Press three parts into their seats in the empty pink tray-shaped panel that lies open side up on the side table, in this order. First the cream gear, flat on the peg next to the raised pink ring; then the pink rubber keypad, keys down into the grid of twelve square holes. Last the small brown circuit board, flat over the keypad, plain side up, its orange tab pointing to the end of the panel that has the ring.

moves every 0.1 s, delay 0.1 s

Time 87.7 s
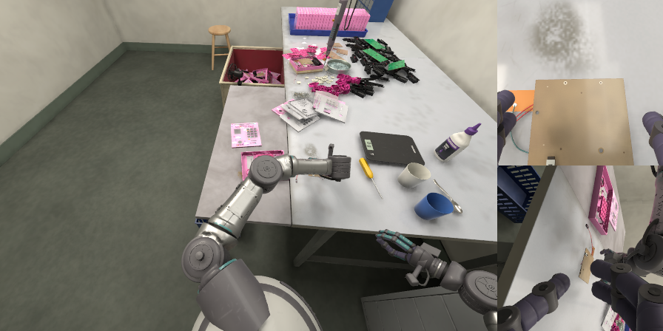C553 R582628284441541570474409531012t500488596i508512597m492512597e594602200 L567648358508574566598507480078t500545596i508456597m492456597e509611320

L500510500
L500509500
L500507499
L500504499
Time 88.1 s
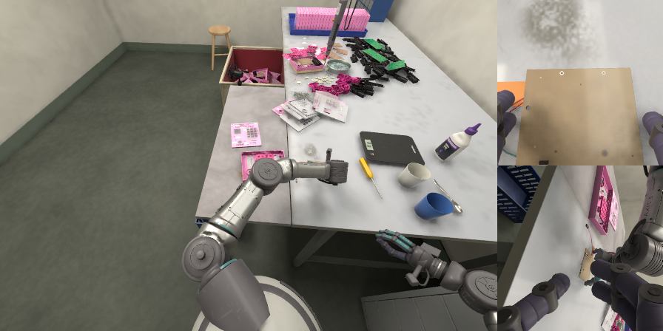C553 R582628284441541570474409531012t500488596i508512597m492512597e594602200 L567653358508574566598507480078t500545596i508456597m492456597e510613320

L499501500
L499501500500500501500
hold
Lt500498500i500502500m500502500
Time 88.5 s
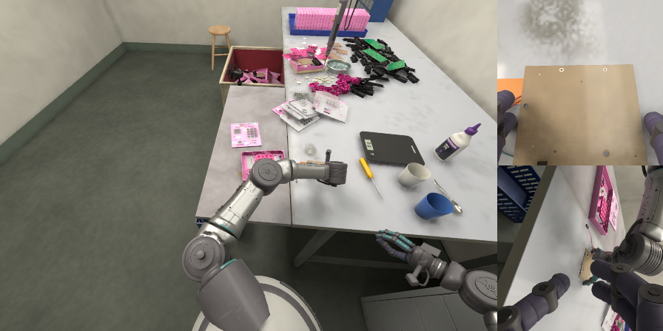C553 R582627284441541570474409531012t500488596i508512597m492512597e594602200 L567653358508574567598507480078t500545596i508456597m492456597e510613320

Lt500494500i500505500m500505500
Lt500491500i500509500m500508500
Lt500487500i500511500m500510500
Lt500493501i500501500m500502500
Lt500492502i500505501m500506501
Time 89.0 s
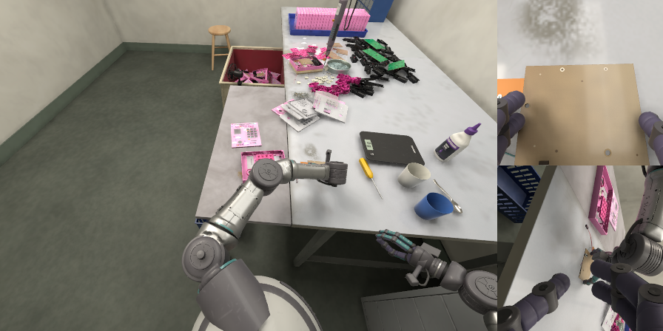C553 R582627284441541570474409531012t500488596i508512597m492512597e594602200 L567653358508574567598507480066t500541596i508463597m492462597e510613320

Lt500487501i500508501m500510501
Lt500485500i500511500m500512500
Lt500485500
hold
